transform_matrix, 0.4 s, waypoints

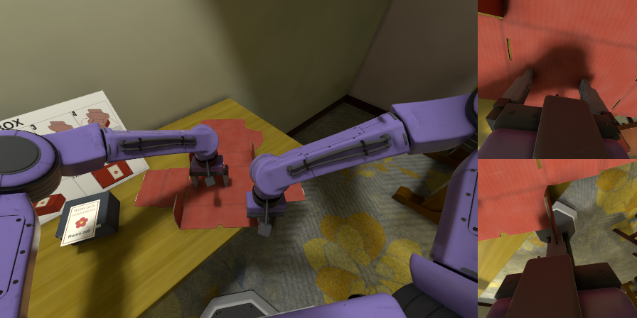R 330 -113 45, -11 2 -99, -12 -99 0, 0. L 517 23 15, 1 0 -100, -13 -99 0, 94. Base. Camera 124 -12 569, 66 -11 -75, -16 -99 0
right matrix: 0.986 -0.125 -0.108 0.330 -0.124 -0.992 0.018 -0.113 -0.109 -0.004 -0.994 0.045; gripper: 0.000
left matrix: 0.992 -0.127 0.009 0.517 -0.127 -0.992 -0.002 0.023 0.009 0.000 -1.000 0.015; gripper: 0.094
base: 0.000 0.000 0.000

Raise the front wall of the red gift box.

right matrix: 0.986 -0.125 -0.109 0.352 -0.123 -0.992 0.018 -0.115 -0.110 -0.004 -0.994 0.072
left matrix: 0.992 -0.128 0.006 0.517 -0.128 -0.992 -0.006 0.023 0.007 0.005 -1.000 0.002
